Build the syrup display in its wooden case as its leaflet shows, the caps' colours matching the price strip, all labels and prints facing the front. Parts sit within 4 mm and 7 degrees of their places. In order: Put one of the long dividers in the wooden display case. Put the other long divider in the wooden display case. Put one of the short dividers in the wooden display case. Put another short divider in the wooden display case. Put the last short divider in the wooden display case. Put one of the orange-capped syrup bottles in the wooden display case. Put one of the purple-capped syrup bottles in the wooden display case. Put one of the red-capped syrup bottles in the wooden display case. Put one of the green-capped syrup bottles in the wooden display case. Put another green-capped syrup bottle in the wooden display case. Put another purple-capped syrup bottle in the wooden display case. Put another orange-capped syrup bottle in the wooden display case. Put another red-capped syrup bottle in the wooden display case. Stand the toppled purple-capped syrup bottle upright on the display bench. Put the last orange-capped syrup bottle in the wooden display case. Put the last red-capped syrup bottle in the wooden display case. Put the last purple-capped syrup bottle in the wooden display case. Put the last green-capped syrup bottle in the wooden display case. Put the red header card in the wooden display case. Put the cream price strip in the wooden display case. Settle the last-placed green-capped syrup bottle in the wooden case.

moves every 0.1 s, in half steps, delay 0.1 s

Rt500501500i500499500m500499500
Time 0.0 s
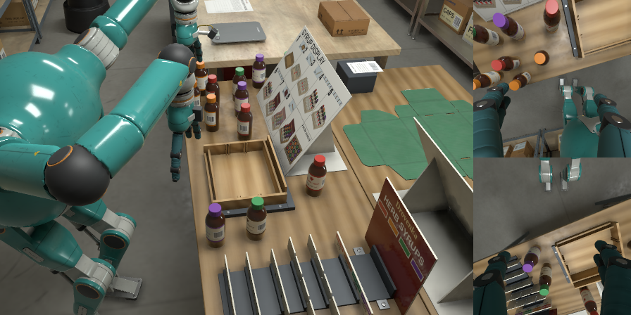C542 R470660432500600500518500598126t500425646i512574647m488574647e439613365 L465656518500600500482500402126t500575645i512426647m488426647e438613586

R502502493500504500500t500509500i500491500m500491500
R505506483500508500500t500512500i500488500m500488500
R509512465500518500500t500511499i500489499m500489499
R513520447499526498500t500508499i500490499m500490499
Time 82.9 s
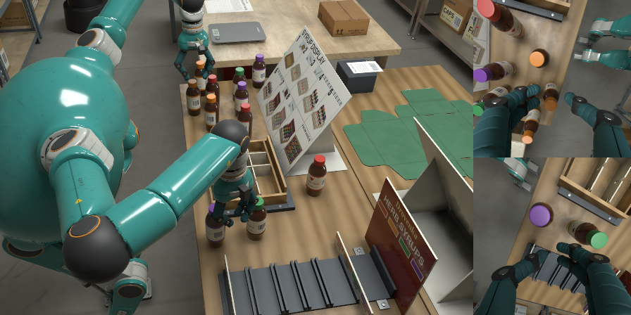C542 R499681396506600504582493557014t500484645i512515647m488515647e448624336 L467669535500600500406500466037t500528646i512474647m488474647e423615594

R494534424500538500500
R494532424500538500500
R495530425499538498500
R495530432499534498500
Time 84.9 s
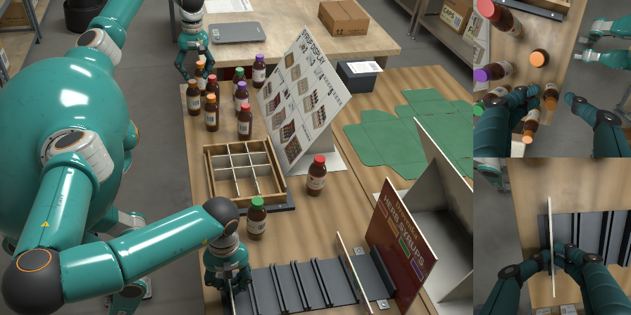C542 R497702372508600501598492517000t500490646i512508647m488507647e431631330 L467669535500600500406500466037t500528646i512474647m488474647e423615594

Rt500506496i500495497m500495496
Rt500511494i500492496m500492495
R500498500 L500502500
R500482500t500511495m500492497 L500512500
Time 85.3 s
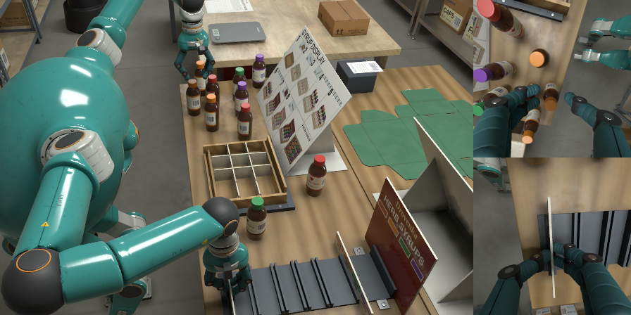C542 R497702372508600501598492517000t500491645i512507646m488507646e431631330 L467669535500600500406500466037t500528646i512474647m488474647e423615594

R501466502500498500500 L500524500
R501450508500492500500 L500528500
R502438516500484500500 L500528500
R503432527499474503500 L500518500
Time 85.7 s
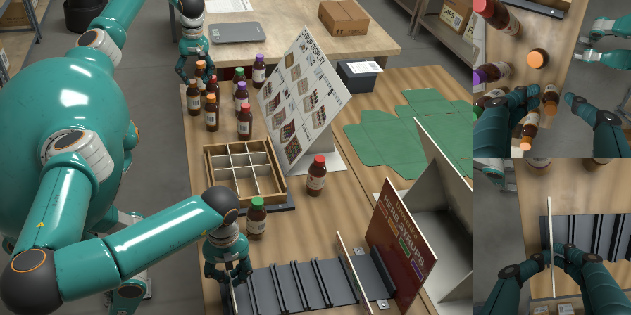C542 R497694373508600502597492521000t500492645i512507646m488507646e430631330 L467674535500600500406500466037t500528646i512474647m488474647e424616595

R505430532499466503500
R506428536499464503500
R505430538498464501500
R505438543498462501500
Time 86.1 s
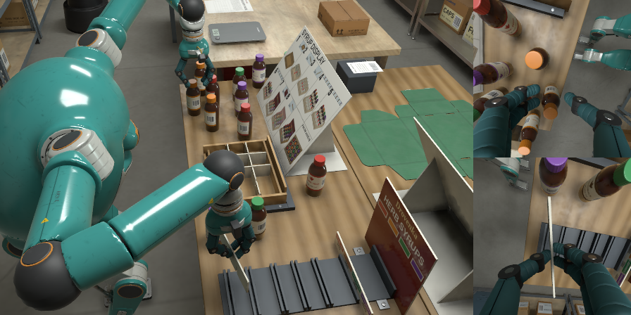C542 R498678380506600503590493544000t500492645i512507646m488507646e436629331 L467676535500600500406500466037t500528646i512474647m488474647e424617595

R507446549501462502500
R508464559501464502500
R509480567499464503500
R510492575498462501500
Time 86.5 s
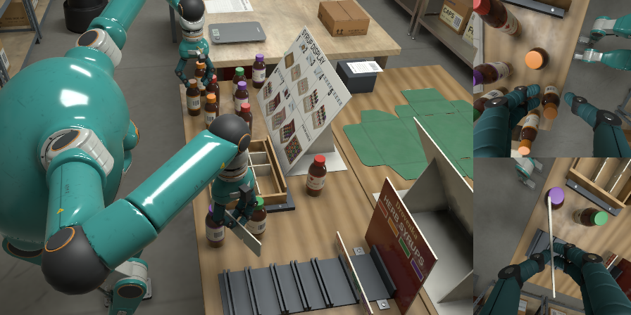C542 R499668391505600504574494567000t500492645i512507646m488507646e445624335 L467675535500600500406500466037t500528646i512474647m488474647e424617595

R508498578500462500500e553468534
R509500580503464501500
R509498580503464501500
R510502581500464500500
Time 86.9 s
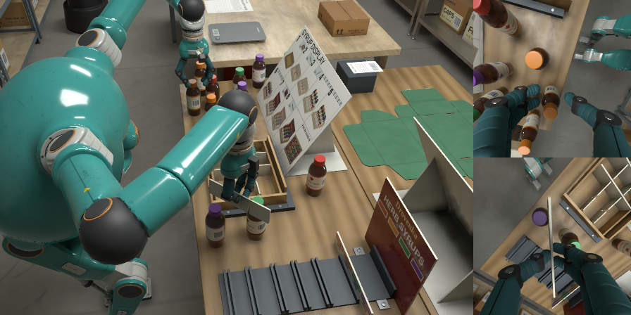C542 R501668408503600505553495585000t500492645i512507646m488507646e457618343 L467675535500600500406500466037t500528646i512474647m488474647e424617595

R511504579502464499500
R510512577502464499500
R510520575502462499500e548484551
R509530573502462499500e547488554
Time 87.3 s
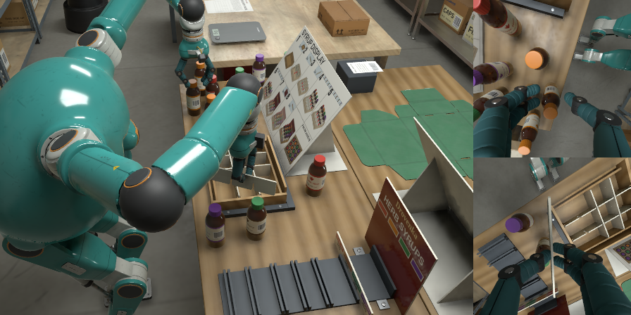C542 R503669426501600506527494596000t500492645i512507646m488507646e469613353 L467675535500600500406500466037t500528646i512474647m488474647e424617595

R510534571502464499500e544494552
R510540569502464499500
R509540567504464499500
R507534561504468499500
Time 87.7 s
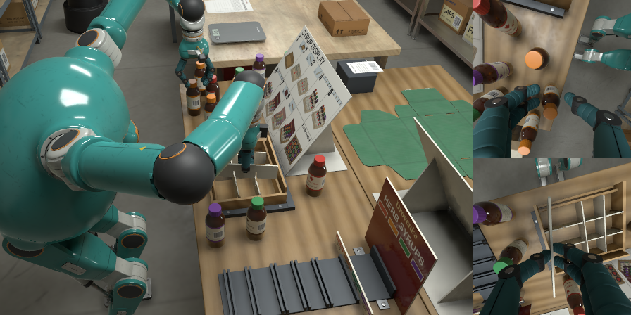C542 R506678443499600507496493600000t500492645i512507646m488507646e482612368 L467676535500600500406500466037t500528646i512474647m488474647e424617595

R505528551502474499500
R502524531502484499500
R502522512502492499500
R501526502
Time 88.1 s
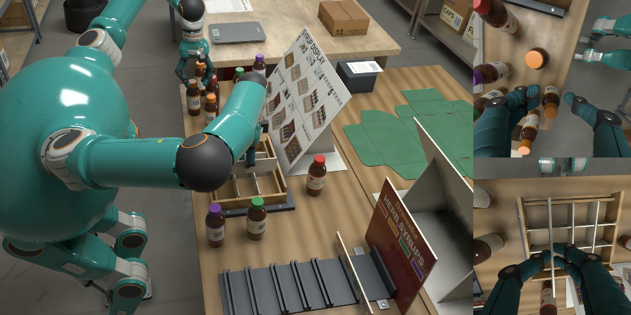C542 R507684450499600508483492598000t500492645i512507646m488507646e487615375 L467675535500600500406500466037t500528646i512474647m488474647e424617595

R500530500
R500520500e502500506
Re499496503
hold
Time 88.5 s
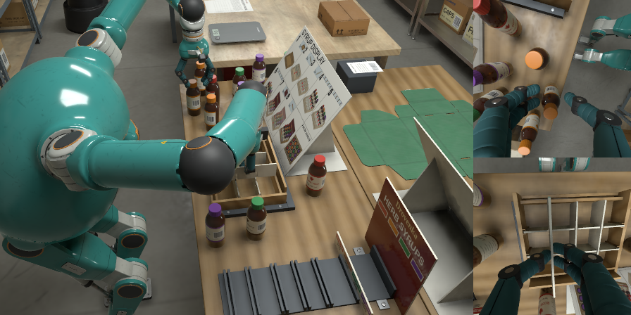C542 R507688450499600508483492598000t500492645i512507646m488507646e487616375 L467676535500600500406500466037t500528646i512474647m488474647e424617595

Rm500491496
hold
hold
R500510500 L495504517
R499520498498500501500 L489508534
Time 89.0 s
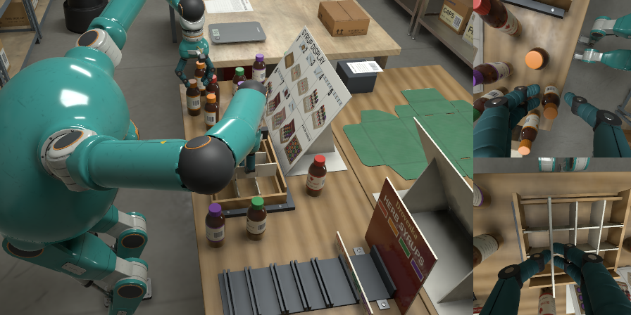C542 R507688450499600508483492598000t500492645i512507646m488507646e487616375 L467676535500600500406500466037t500528646i512474647m488474647e424617595

R498528501 L482516551
R498530501 L478522559
R500538500 L484526540
R500544500 L495524515t500495500i500505500m500505500
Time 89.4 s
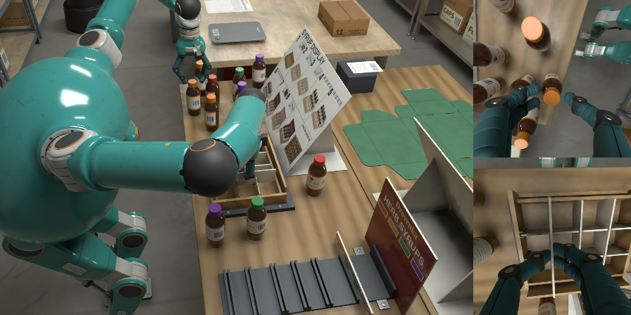C542 R506694450498600507483493598000t500492645i512507646m488507646e488618376 L463679546500600500406500465037t500528646i512474647m488474647e413621599

R502540499 L501520502t500488500i500512500m500512500
R502528499 L500514500t500496499i500503499m500503499
R500516500 Lt500498500i500503500m500503500
Lt500497499i500502499m500502499
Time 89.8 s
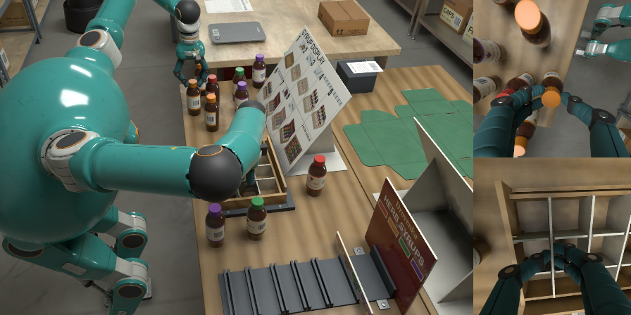C542 R507702450498600507483493598000t500492645i512507646m488507646e490622376 L463683546500600500406500466024t500521646i512480646m488480646e411622600

Lt500492498i500506499m500506499
Lt500488496i500509498m500509498
Rt500507497i500494498m500493497 L502498499t500483494i500512496m500513496
R500500500t500503499i500498499m500498499 L500484494t500474487i500520492m500520492
R500498500t500499500i500501500m500501500 L500470481t500467481i500526488m500526488
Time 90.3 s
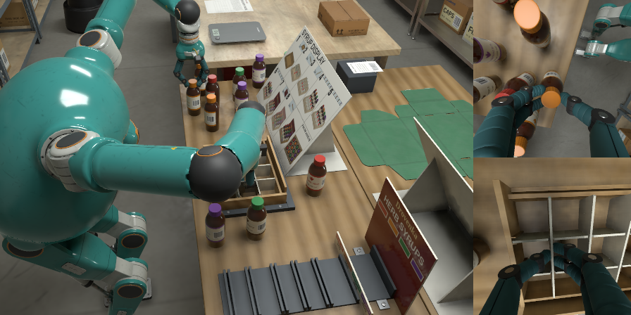C542 R507702450498600507483492598000t500492645i512507646m488507646e490622376 L463683546500600500406500466020t500519645i512482646m488482646e412622600

Rt500498500i500502500m500502500 L503466448e541472483
R500496500t500497500i500503500m500503500 L504468416500502500500t500469482m500527487
R502484499t500496500i500504500m500504500 L508470397i500527488
R500466500t500496500i500504500m500504500e492482496 L512472392t500469483
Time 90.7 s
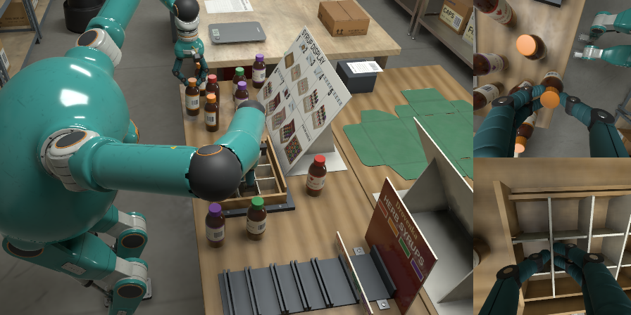C542 R506701450498600507483493598003t500489645i512509647m488509646e490622376 L463677536500600500406500466018t500517644i512482646m488482646e420617596

R499448498500498500500t500489500i500512500m500512500e487472494 L521470391
R495438493499494498500t500486500i500515500m500515500e483472489 L528470394498502501500
R483446470499488498500i500512500e474480469 L538470397
R468456446497482499500e462484448 L548470402
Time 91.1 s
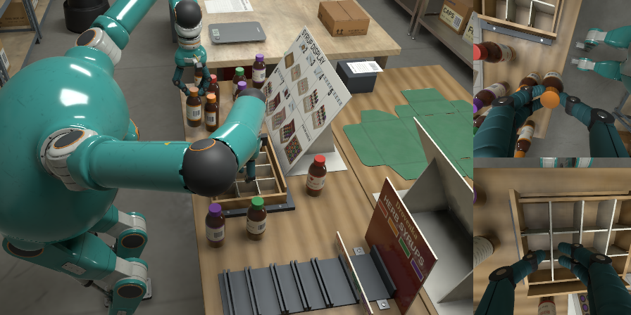C542 R506691450499600507481493598024t500478645i512520647m488520646e488617375 L468671513500600500406500467018t500517644i512482646m488482646e442608582

R459458427497478499500e449484433 L562476410
R455454421497474497500e442494427 L574486416500502500500
R453454417495474498500e435498425 L584492426
R451456416496474499500 L590494430497502499500
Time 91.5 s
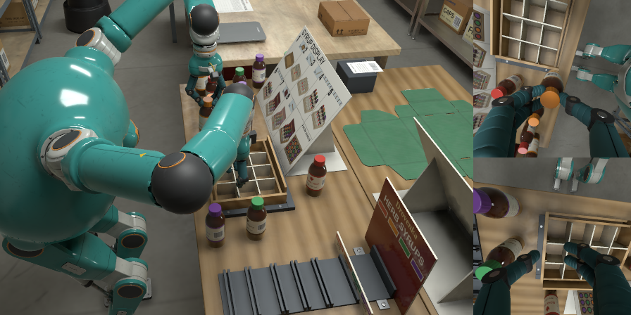C542 R497680433500600505463495593037t500473645i512526647m488526646e473614357 L484666491499600501405499468018t500517644i512482646m488482646e460605558

R450466412496474499500 L593494439
R448478408494474500500 L598494446499502498500e538512421
R449496410494474500500 L598496454e531512421
R453506415496474499500 L593498463
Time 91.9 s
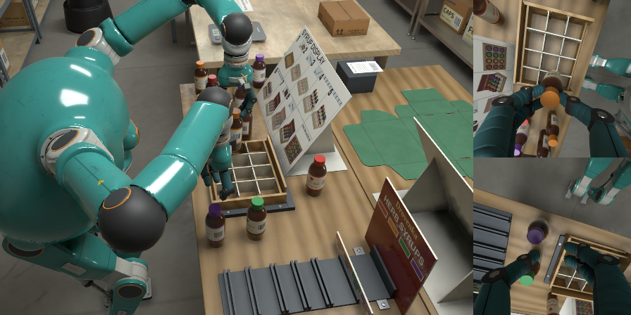C542 R486674414500600502446498584037t500472645i512526647m488526646e456619341 L504665478499600500405499469018t500517644i512482646m488482646e469608541

R464510434496480501500 L566510477
R475508458496488501500 L536518489
R487504481 L515514499
R496500495 L505504502
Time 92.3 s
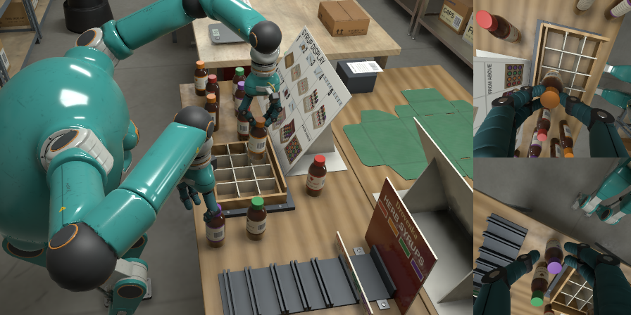C542 R479676401500600500435500576037t500472645i512526647m488526646e445624335 L516667473499600501405500469018t500517644i512482646m488482646e472612533

hold
hold
R512502511500494500500 L501502504500502494500
R525506523500486500500 L502504506501504491500
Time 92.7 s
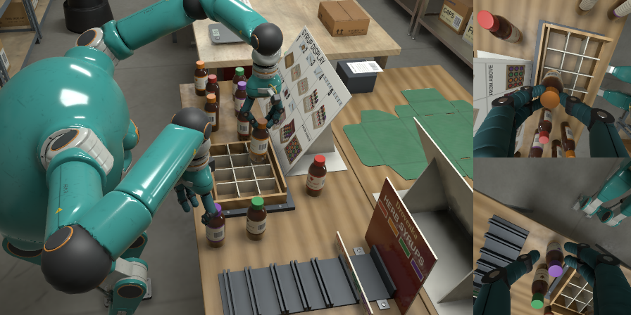C542 R479676401500600500435500576037t500472645i512526647m488526646e446623336 L517668474500600500405501469018t500517644i512482646m488482646e472612534

R539514537500478500500 L502508506502502493500
R544518542500476500500 L501512504
R532524529500484500500 L501520502
R514526514502492499500t500504500i500496500m500496500 L500528500
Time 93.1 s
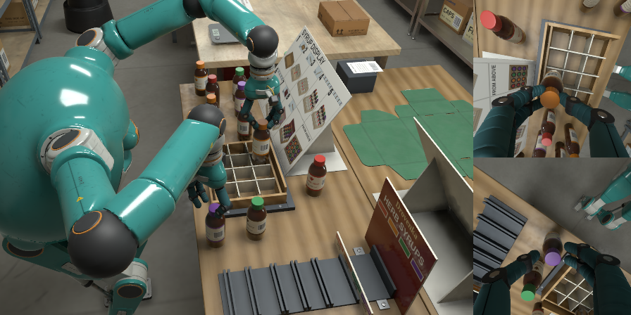C542 R487679409499600499424500565037t500472645i512526647m488526646e457620341 L517670475505600501405505471018t500517644i512482646m488482646e472612535

R503520503t500511500i500488500m500488500 L497540499
R500514500t500511500 L497546499
Rt500504499i500496499m500497499 L500538500
Rt500513494i500490496m500491496 L500526500t500470484i500527487
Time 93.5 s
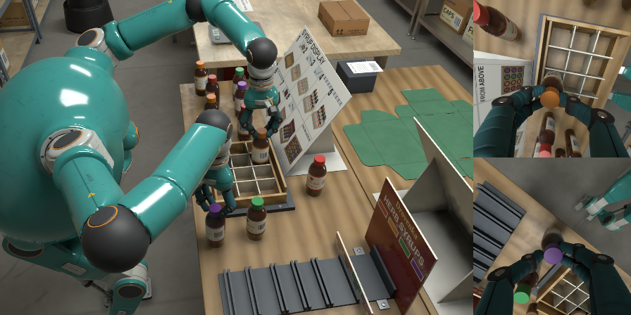C542 R488683410500600500423500564021t500480646i512519647m488518647e457621341 L517679475505600501405505471018t500517644i512482646m488482646e474616536

Rt500526487i500480491m500481492 L500512500
Rt500531482i500475488m500476489
Rt500530484
Rt500530484i500475489m500476490
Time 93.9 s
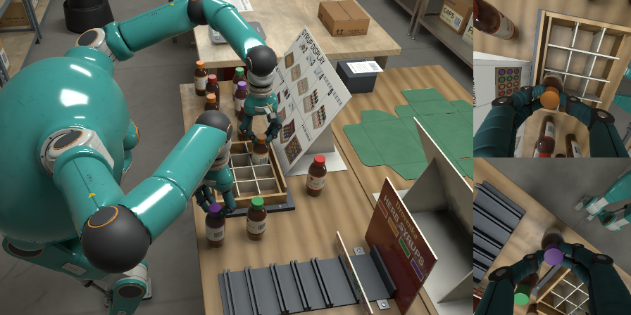C542 R488683410500600500423500564018t500483644i512518646m488517645e457621341 L517681475505600501405505471018t500517644i512482646m488482646e474617536

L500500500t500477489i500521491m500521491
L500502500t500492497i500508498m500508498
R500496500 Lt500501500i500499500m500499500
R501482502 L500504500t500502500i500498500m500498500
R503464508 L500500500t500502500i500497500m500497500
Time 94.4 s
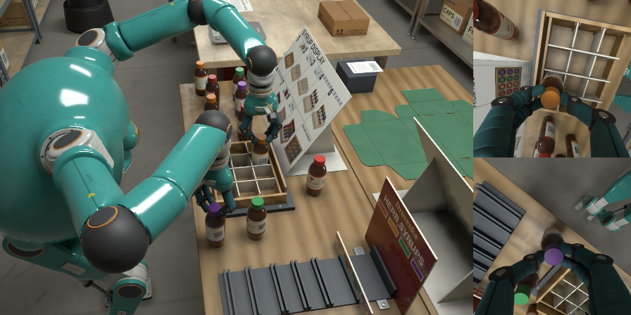C542 R488682410500600500423500564018t500483644i512518646m488518646e457621341 L517681475505600501405505471021t500519645i512481647m488481647e474617536

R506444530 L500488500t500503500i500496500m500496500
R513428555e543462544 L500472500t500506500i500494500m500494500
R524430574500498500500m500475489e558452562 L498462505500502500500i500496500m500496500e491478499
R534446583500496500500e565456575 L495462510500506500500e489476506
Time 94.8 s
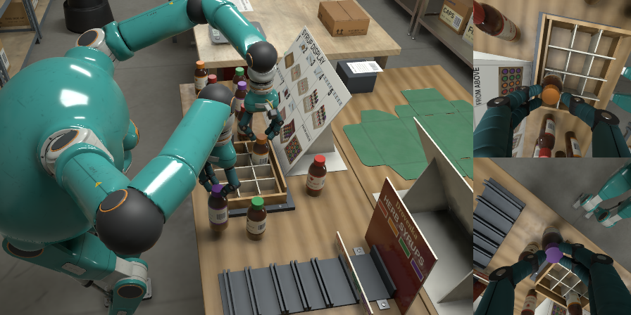C542 R491668420500600500423500564018t500483644i512518646m488518646e465614350 L517677475505600501404505471033t500525645i512475647m488475647e473615536

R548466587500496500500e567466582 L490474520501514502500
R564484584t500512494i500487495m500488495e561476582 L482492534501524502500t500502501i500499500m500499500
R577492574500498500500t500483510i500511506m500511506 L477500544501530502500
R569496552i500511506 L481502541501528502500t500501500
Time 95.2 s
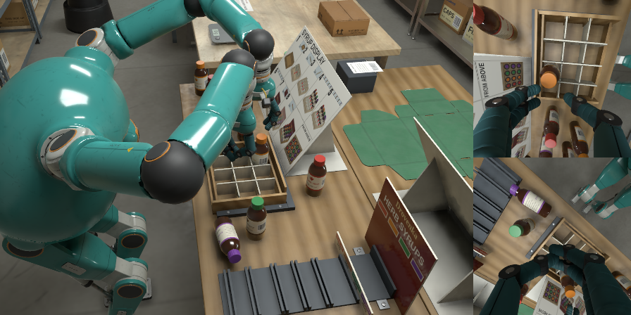C542 R502663436499600500422500562000t500501637i512503641m488504641e476609363 L514674480504600501401504484036t500527645i512474647m488474647e472613541

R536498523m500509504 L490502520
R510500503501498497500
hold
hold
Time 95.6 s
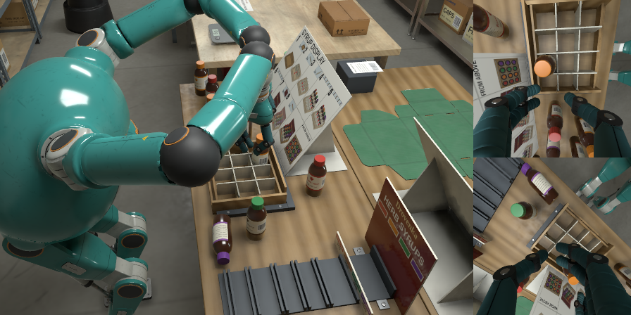C542 R509663441500600500421500561011t500485646i512514647m488513646e481608372 L512674484503600501400503493036t500527645i512474647m488474647e470614546

hold
R496504489504496501500t500497500i500503500m500504500 L495502510500506500500
R491508474509490501500t500489500i500512500m500512500 L489502523500512500500
R484516455515482499500t500481500i500519500m500520500 L482504540501522502500
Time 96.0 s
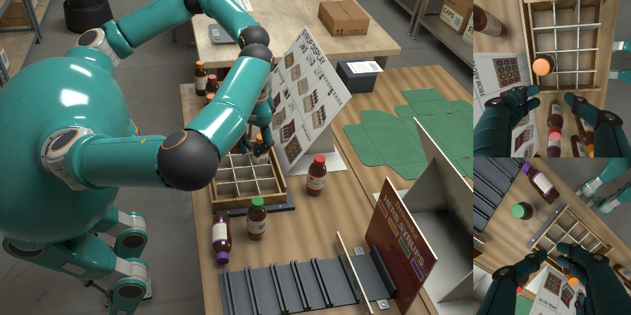C542 R508664438500600503419498558020t500481646i512518647m488518646e480610367 L511674486503600501400503497036t500527645i512474647m488474647e469614549

R478522438521476499500t500477500i500523500m500523500 L475506556499530504500
R475526430523472498500i500517500m500517500 L471508563499532504500
R475526428525472498500 L473508561499532503500
R475528428524472496500 L480506545499526503500
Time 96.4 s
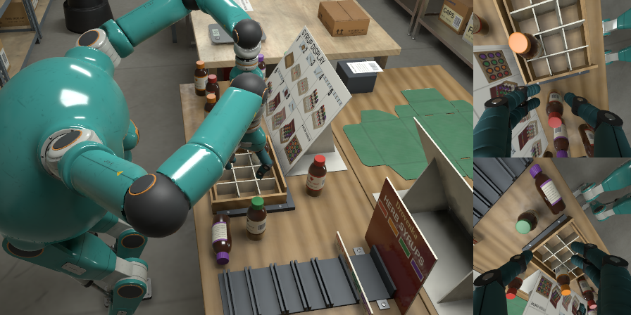C542 R503669424499598520409491540063t500459646i512539647m488539647e466618348 L505676499501600500402501520036t500527645i512474647m488474647e465616562

R475530428523472494500 L487504530501516502500e483498525
R478536431525472493500 L493502515
R479542435525474493500
R480550439525474491500
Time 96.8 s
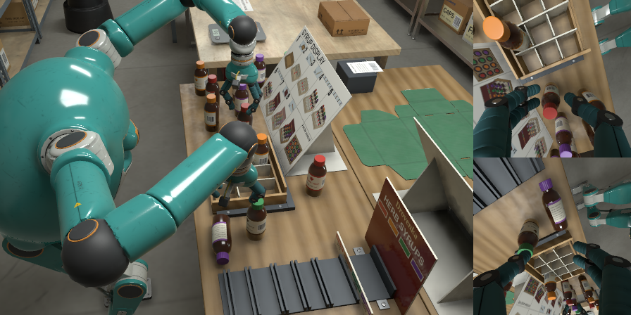C542 R498675412498594535403490522065t500458646i512541647m488541647e451624338 L503676503500600500404500527036t500527645i512474647m488474647e462616565

R480556443524474489500
R481556447523474488500
R483552451523476488500e444518486
R488542460518482490500
